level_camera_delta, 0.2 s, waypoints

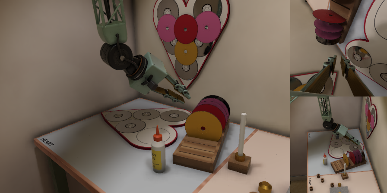R 133 305 867, 69 60 41, -71 67 22, 20. Camera 411, -2 32 95, 100 6 0

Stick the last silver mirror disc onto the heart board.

R504494497506518504500
